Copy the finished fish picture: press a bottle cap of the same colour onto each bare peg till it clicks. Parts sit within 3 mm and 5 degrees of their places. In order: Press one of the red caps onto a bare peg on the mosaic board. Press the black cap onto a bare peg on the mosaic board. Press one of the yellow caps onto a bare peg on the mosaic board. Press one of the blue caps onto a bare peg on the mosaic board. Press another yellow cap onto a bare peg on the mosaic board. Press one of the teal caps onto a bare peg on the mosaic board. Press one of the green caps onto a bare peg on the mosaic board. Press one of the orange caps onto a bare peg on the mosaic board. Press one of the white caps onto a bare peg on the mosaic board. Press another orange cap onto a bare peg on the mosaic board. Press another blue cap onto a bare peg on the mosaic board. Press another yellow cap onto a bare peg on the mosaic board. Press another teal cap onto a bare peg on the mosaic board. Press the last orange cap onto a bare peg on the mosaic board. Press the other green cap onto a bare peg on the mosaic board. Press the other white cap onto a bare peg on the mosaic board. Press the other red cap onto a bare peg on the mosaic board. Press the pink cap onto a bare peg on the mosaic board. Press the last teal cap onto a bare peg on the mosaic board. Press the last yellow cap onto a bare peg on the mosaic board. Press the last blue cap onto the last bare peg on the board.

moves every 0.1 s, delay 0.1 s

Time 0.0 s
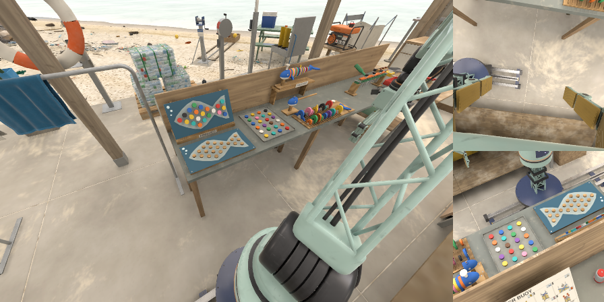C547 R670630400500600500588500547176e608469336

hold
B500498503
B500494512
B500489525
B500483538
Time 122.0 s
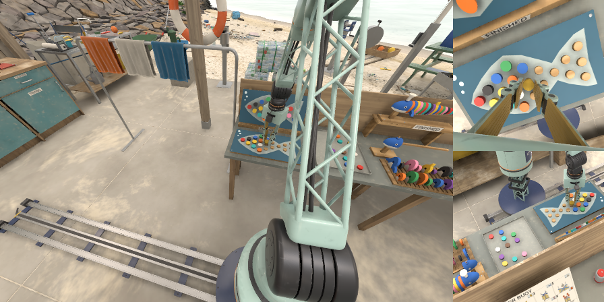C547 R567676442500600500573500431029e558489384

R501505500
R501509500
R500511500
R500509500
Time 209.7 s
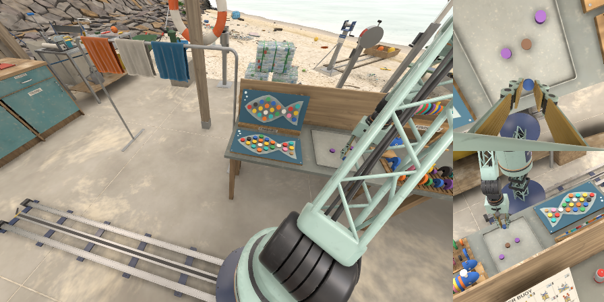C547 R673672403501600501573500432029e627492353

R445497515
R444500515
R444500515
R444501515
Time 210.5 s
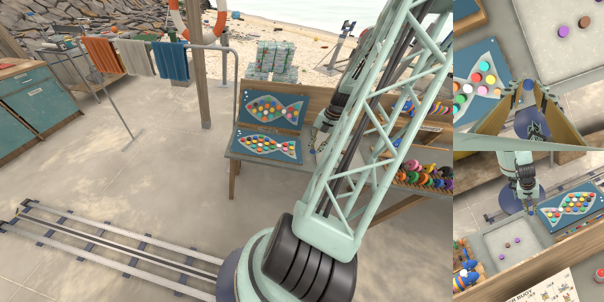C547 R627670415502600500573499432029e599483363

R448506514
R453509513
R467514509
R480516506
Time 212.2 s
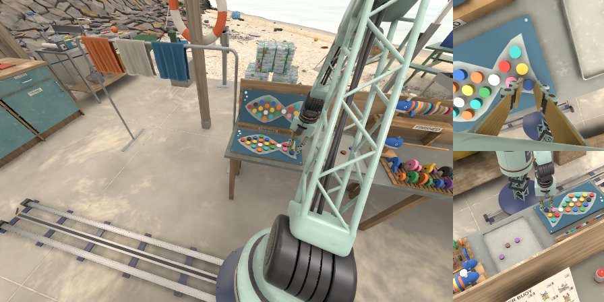C547 R604680421500600500573500432029e585488376

R500508500
R500508500
hold
hold
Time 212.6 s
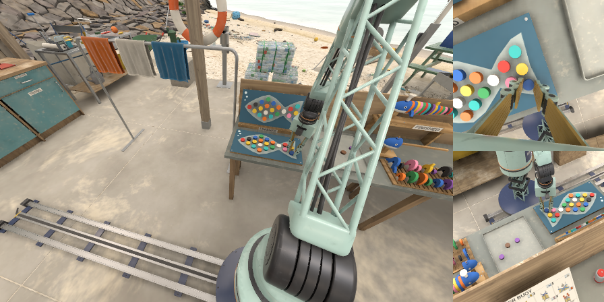C547 R604681421500600500573500432029e586489377

R500503500
R500498500
R500497500
hold
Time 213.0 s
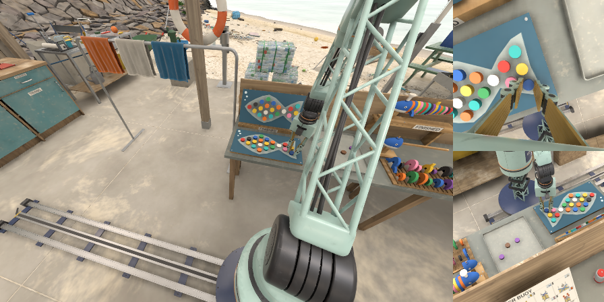C547 R604681421500600500573500432029e585489376

hold
R500497500500500500510
R500497500500500500505
hold
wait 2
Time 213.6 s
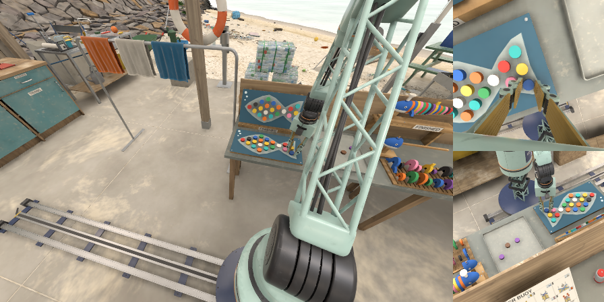C547 R604681421500600500573500432035e585488376

hold
R500496500
R500487500
R500477499500500500525
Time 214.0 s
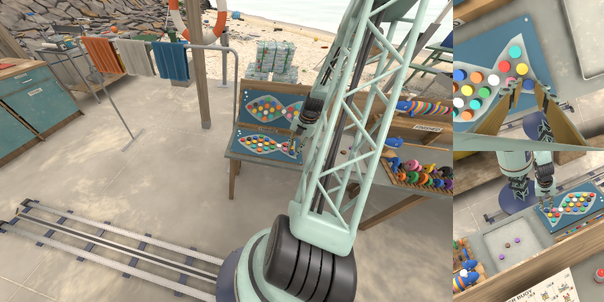C547 R604680421500600500573500432035e585488376

R500470498
R499464497
R498460493
R497458487
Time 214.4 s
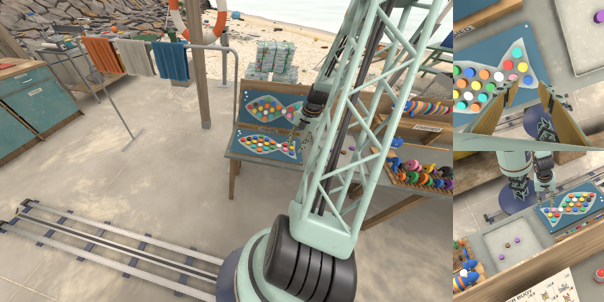C547 R603668420500600501573500432060e582480368

R495461479
R493468472
R492477468
R492487469
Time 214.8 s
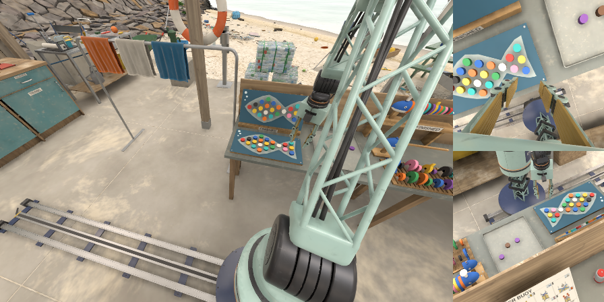C547 R602652413500600501573501432060e577467354

R493494475
R496499483
R499500493
hold
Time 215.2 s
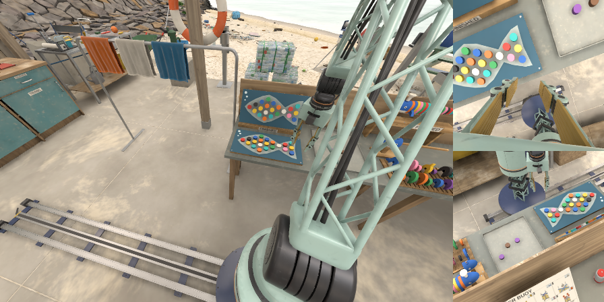C547 R599648402500600501573501432060e575462346

hold
hold
hold
hold
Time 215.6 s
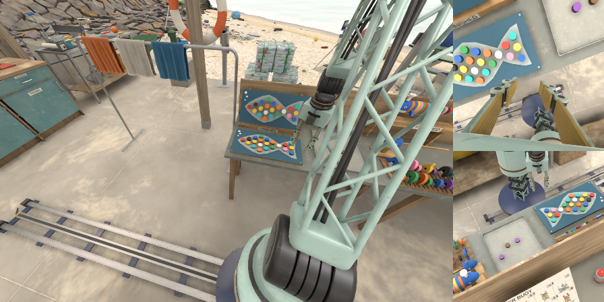C547 R599648402500600500573500432060e575462346

hold
hold
hold
hold
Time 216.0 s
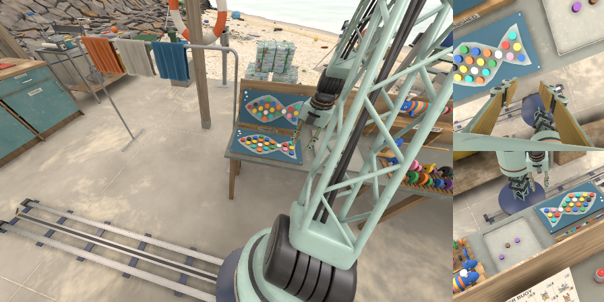C547 R599648402500600500573500432060e575462346

hold
hold
hold
hold
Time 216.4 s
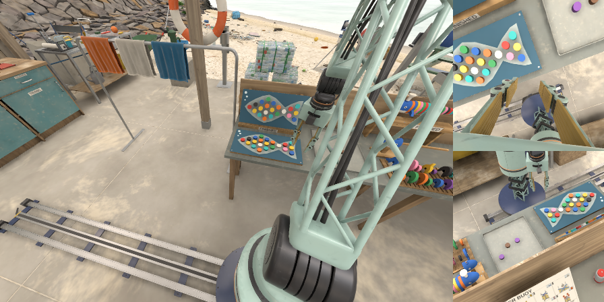C547 R599648402500600500573500432060e575462346

done
